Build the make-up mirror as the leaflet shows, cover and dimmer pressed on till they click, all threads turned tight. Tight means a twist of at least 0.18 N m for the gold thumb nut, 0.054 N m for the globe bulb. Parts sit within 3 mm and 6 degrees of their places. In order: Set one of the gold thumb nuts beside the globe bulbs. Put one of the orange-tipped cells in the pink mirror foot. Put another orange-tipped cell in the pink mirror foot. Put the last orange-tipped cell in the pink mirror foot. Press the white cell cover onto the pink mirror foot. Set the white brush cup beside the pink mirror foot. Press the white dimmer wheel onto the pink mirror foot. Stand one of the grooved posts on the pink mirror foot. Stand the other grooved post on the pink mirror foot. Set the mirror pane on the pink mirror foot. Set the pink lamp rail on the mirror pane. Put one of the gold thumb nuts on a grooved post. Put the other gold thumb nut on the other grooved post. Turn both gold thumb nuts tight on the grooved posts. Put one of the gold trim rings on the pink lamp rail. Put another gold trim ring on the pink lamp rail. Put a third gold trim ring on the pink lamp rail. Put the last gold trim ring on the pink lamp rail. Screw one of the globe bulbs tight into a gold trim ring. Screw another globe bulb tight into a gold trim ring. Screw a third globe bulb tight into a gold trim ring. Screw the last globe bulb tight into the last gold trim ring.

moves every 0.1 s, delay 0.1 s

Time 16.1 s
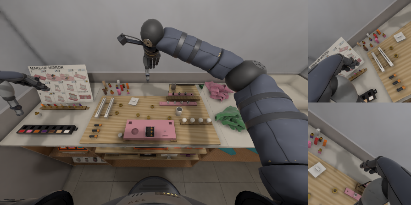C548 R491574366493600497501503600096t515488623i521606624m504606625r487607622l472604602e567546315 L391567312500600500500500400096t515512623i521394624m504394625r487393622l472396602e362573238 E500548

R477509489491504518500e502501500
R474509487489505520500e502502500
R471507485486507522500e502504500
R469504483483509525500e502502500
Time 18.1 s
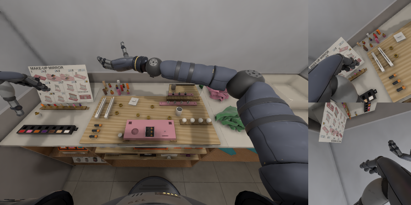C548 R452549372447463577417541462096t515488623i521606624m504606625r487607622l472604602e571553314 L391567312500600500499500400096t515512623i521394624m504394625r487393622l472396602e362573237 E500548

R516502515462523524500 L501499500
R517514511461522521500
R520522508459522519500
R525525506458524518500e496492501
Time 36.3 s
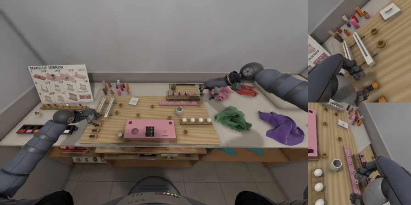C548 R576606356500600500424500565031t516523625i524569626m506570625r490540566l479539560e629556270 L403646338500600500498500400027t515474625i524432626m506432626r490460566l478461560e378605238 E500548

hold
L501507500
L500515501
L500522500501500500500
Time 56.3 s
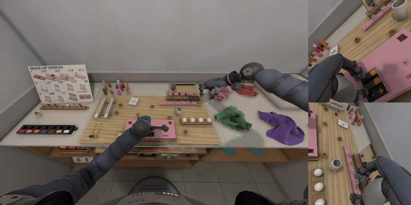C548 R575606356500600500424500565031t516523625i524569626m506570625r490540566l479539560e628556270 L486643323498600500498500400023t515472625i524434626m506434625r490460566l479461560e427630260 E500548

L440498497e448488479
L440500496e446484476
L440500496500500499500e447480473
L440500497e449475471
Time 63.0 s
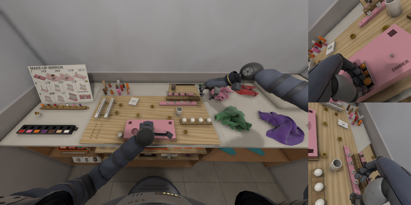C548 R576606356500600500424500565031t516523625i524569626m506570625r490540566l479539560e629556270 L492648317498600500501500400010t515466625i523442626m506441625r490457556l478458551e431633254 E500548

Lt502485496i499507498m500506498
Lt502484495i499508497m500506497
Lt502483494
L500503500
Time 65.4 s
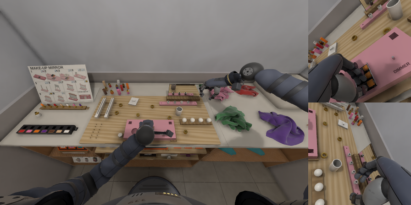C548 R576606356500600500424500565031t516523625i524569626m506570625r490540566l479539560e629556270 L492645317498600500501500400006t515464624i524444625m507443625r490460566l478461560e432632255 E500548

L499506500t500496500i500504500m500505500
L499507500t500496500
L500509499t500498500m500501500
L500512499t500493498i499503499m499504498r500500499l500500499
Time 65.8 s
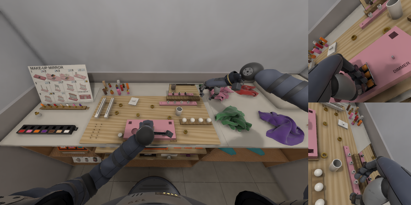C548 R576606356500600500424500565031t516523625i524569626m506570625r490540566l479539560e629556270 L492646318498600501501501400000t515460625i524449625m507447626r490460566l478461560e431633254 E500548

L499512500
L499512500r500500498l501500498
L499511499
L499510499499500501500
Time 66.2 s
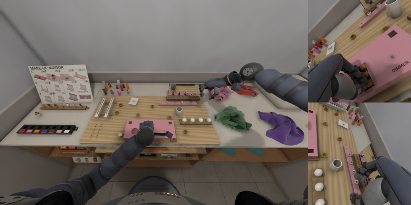C548 R576606356500600500424500565031t516523625i524569626m506570625r490540566l479539560e628556271 L493648318499600501501501400000t514460624i523450625m506447626r490460564l478461558e431633254 E500548

hold
hold
L499505499t501496498i500500499m500503498
L498499499t501504499i501493500m500496499r500500501l500500501
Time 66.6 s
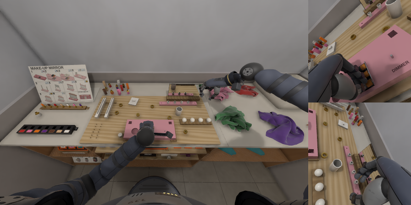C548 R576606356500600500424500565031t516523625i524569626m506570625r490540566l479539560e629556271 L493648318498600501501501400000t515459624i524449625m506446626r490460564l479461558e431633254 E500548

L498491501t500513500i502486500m500488499r500500502l500500502
L497483506t500515501i500484500m500486500e501496513
L489484524500502500500t500511501
L480490544500504500500i499495500r500500501
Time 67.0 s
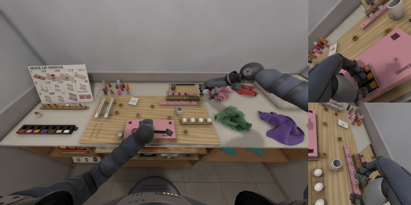C548 R576606356500600500424500565031t516523625i524569626m506570625r490540566l479539560e629556270 L491643320498600500501500400022t515472624i524434625m506434625r490460565l479461559e431632256 E500548

L474495555500505499500
L472497558500506499500
L472497559500506499500
L473496559500505499500
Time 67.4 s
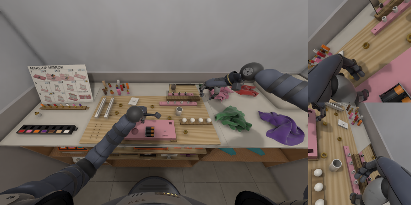C548 R576606356500600500424500565031t516523625i524569626m506570625r490540566l479539560e629556270 L481641343498600500493499400028t515475624i524432625m506432625r490460566l479461560e426627267 E500548

L473497558501505500500
L473498558501505500500
L472498559501505499500
L472497559501505499500
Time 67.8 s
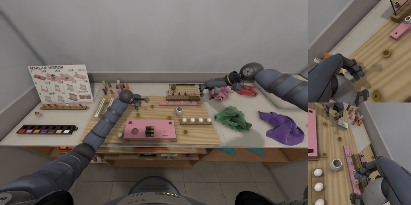C548 R576606356500600500424500565031t516523625i524569626m506570625r490540566l479539560e629556270 L469640368499600499485499401028t515475624i524432625m506432625r490460566l479461560e423619280 E500548

L473498557501505500500
L476500552500505500500
L483506537500504500500
L491511520501502500500
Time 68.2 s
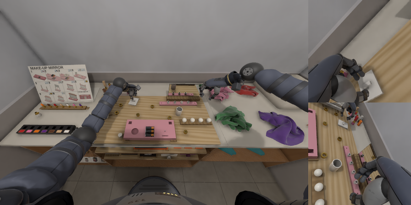C548 R576606356500600500424500565031t516523625i524569626m506570625r490540566l479539560e629556270 L458640392500600499478499403028t515475624i524432625m506432625r490460566l479461560e425605295 E500548

L497510507
hold
L500500500
hold
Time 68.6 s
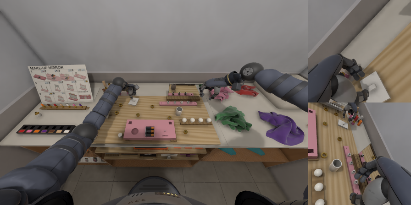C548 R576606356500600500424500565031t516523625i524569626m506570625r490540566l479539560e629556270 L457642394500600500477500403028t515475624i524432625m506432625r490460566l479461560e425604296 E500548

L500502500
L500508500
L500515499500501500500
L500521499
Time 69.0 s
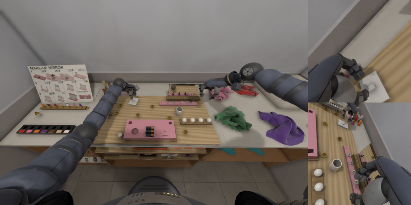C548 R576606356500600500424500565031t516523625i524569626m506570625r490540566l479539560e629556270 L457644395499600500477500403028t515475624i524432625m506432625r490460566l479461560e426605296 E500548

L500524500
L500519500
L500512500
L500506500
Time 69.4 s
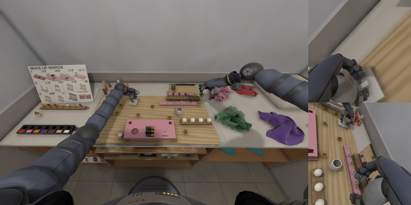C548 R576606356500600500424500565031t516523625i524569626m506570625r490540566l479539560e629556270 L457653394499600500476500403028t515475624i524432625m506432625r490460566l479461560e427606295 E500548

hold
hold
Rt499497500i500504500m500504500 Lt500495500i500503500m500504500
Rt499489500i500512500m500512500 Lt500494500m500505500
Rt500486500i500514500m500514500 Li500504500m500505500
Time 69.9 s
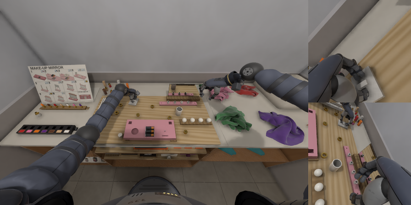C548 R576606356500600500424500565035t515522625i524572626m506572625r490540566l479539560e629556270 L457654395499600500476500403024t515473625i524433625m506434625r490460566l479461560e427607295 E500548

Lt500495500i500504500m500505500
Lt500495500i500504500m500505500
Lt500495500i500504500m500501500
Lt500495500i500504501m500499500
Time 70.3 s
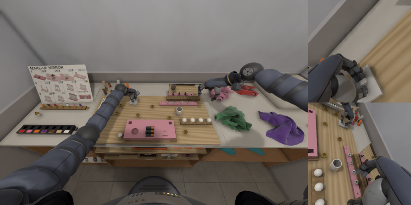C548 R576606356500600500424500565059t515510625i524584626m506584625r490540566l479539560e629556270 L457654395499600500476500403014t515467625i524438625m506439626r490460566l479461560e427607295 E500548

Lt500495500i500504501
Lt500494500i500499500
Lt500493497i499504498m500504498r500500499
Lt501486494i498509496m500508497r500500497l500500497
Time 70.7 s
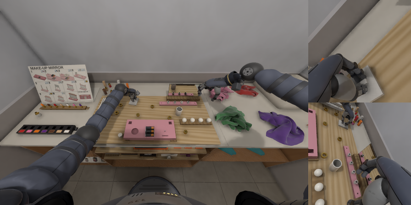C548 R576606356500600500424500565060t515509625i524584626m506584625r490540566l479539560e629556270 L457654395500600500476500403010t515464625i524439626m506438626r490460566l479461560e427607295 E500548

Lt502481492i498513496m499511496l501500497
R499500500 L500499499m499509496r500500497
R494505501500502500500 L501492497r500500497l501499497
R486511503500504500500 L504484492i498510496m500508497
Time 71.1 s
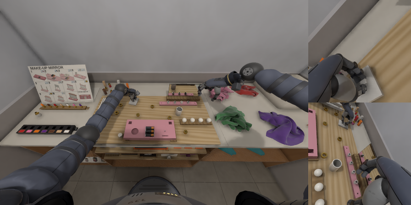C548 R576606356500600500424500565060t515509625i524584626m506584625r490540566l479539560e629556270 L457654394499600500476500403007t515463624i524441625m506440625r490460563l479461557e427607295 E500548

R474521506500508500500 L512479477500498500500t503481492m500507497r500500497l500500498
R464529508500512500500 L520478460500496500500r500499497l500500498e487519477
R458534509500514500500 L525479449500495500500
R456536510501514500500 L527480446500495500500r500499498l500499498
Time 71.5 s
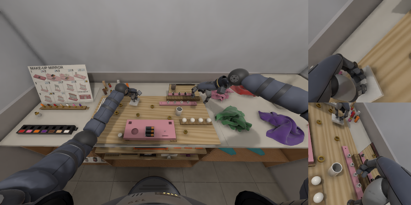C548 R565615358500600500431500573060t515509625i524584626m506584625r490540566l479539560e626558275 L462646385499600500479500402007t515462624i524441625m506440625r490460559l479460554e424611289 E500548

R458537510501514500500 L528484445499495500500
R463535509500512500500 L528489444499495500500
R475528506500508500500 L529493443499495500500r500499499l500499499
R488520502501504500500e490509509 L529496443499495500500
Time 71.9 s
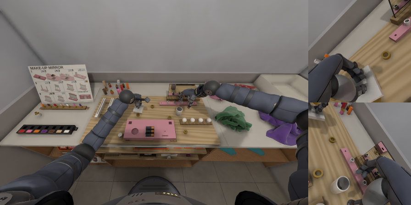C548 R546632363500600499448501585060t515509625i524584626m506584625r490540566l479539560e615566288 L475639358500600501488501401007t515462624i524441625m506440625r490459557l479459552e424622275 E500548

R497510500501502500500e497501503 L529498444499495500500
Re499500501 L528500446499495500500r499499499e511513479
L525502451499495500500e503507487
L522505457500496500500e503505490
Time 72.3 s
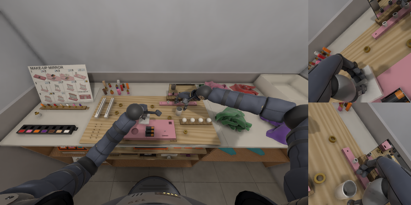C548 R545636363500600500450500587060t515509625i524584626m506584625r490540566l479539560e614567289 L486638336500600501495501400007t515462624i524441625m506440625r490458556l478458551e427627267 E500548

L516509469
L511510480499499500500
R500500500 L506507490
hold
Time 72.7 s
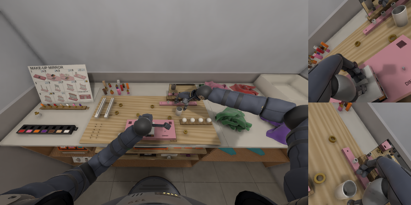C548 R545636363500600500450500587060t515509625i524584626m506584625r490540566l479539560e614567289 L492641324500600501498501400007t515462624i524441625m506440625r490458556l478458551e429629263 E500548

hold
hold
L499504500499499501500
L500507500498498502500
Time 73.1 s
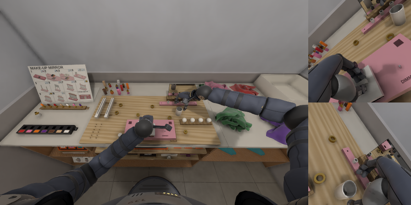C548 R545636363500600500450500587060t515509625i524584626m506584625r490540566l479539560e614567289 L493642323500600500498500400007t515462624i524441625m506440625r490458556l478458551e429629263 E500548

L500508500
L500505500
L500505499
L500505499
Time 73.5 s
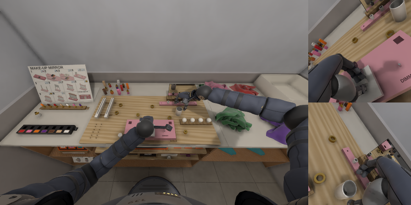C548 R545636363500600500450500587060t515509625i524584626m506584625r490540566l479539560e614567289 L492644323498600498500498400007t515462624i524441625m506440625r490458556l478458551e430630262 E500548

hold
Lt503483494i498512496m499510496r500499500
hold
R500500501 L499502501
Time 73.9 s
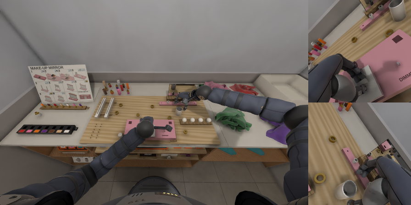C548 R545636363500600500450500587060t515509625i524584626m506584625r490540566l479539560e614567289 L492645323498600498500498400007t515462624i524441625m506440625r490458556l478458551e430630262 E500548

R500501501 Li498509497m500507497
R499507501 L499505500
R498514500 L499508500
R497521500 L499511501
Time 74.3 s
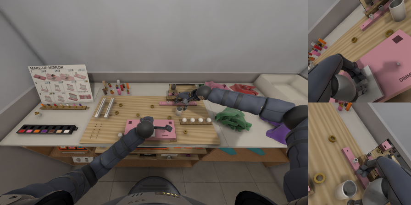C548 R545637363500600500450500587060t515509625i524584626m506584625r490540566l479539560e614567290 L493645323498600499500499400007t515463624i523442625m506441625r490457556l478458551e429630262 E500548

R498524501 L499514501
R500520502 L499516501t503480493i499509497
R500514502 L499519501
R500507503
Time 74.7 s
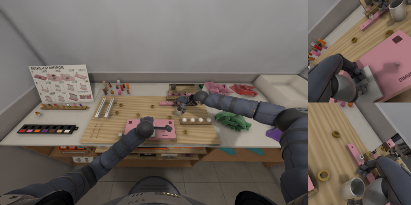C548 R544645364500600500450500587060t515509625i524584626m506584625r490540566l479539560e612572291 L493646324499600500500500400007t514463624i523442625m506441625r490457556l478458551e430630263 E500548

hold
L498513501
R500502503 L498507501
L499506501
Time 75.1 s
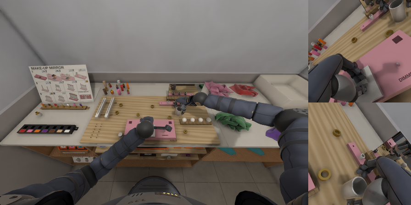C548 R544647364500600500450500587060t515509625i524584626m506584625r490540566l479539560e612573291 L493646324499600499500499400007t515463624i523442625m506441625r490457556l478458551e430630262 E500548

hold
hold
hold
L499506501
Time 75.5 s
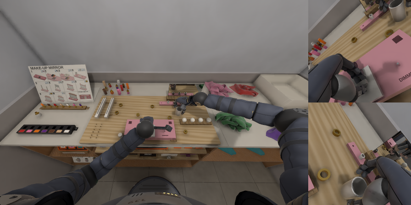C548 R544647363500600500450500587060t515509625i524584626m506584625r490540566l479539560e612573291 L493646324499600499500499400007t515463624i523442625m506441625r490457556l478458551e430630262 E500548

R500501502
R500501502
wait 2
Rt500509500i500493500m500492500 Lt501490497i499504499m500504499
Rt500513500i500489500m500488500 Lt500501500i500501500m500501500
